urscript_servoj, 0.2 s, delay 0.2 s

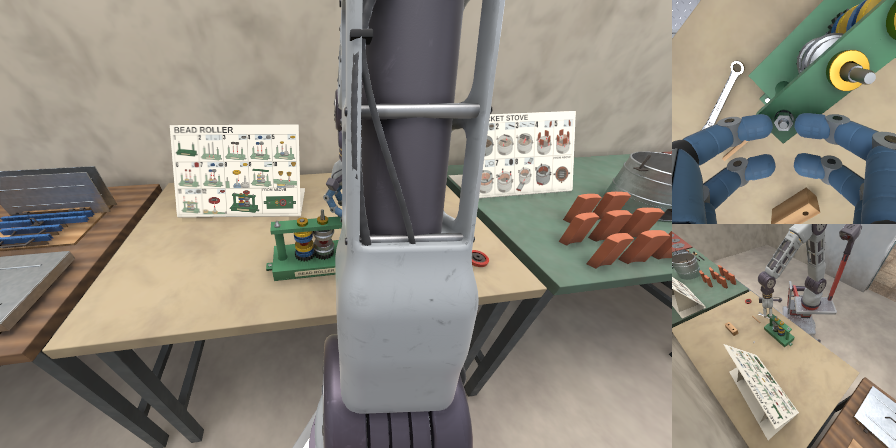R joints 54 14 120 0 46 -55, 564 -356 144, 0 0 -100, 100 3 0, 16, tips 18 -16 131, 18 16 131, -18 15 130, -18 -15 130. Torso joints 344. Head -56 37. Camera 283 118 530, 45 -66 -60, -82 -57 0
servoj([0.9374, 0.2426, 2.0912, -0.0030, 0.8042, -0.9675])
rq_move(222)
set_thumb([0.018, -0.016, 0.131])
set_index([0.018, 0.016, 0.131])
set_middle([-0.018, 0.015, 0.130])
set_ring([-0.018, -0.015, 0.130])
set_torso([0.344])
set_head([-0.9687, 0.6456])

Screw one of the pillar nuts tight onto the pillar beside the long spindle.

servoj([0.9200, 0.2491, 2.0820, -0.0063, 0.8050, -1.3819])
set_index([0.018, 0.016, 0.130])
set_head([-0.9663, 0.6462])
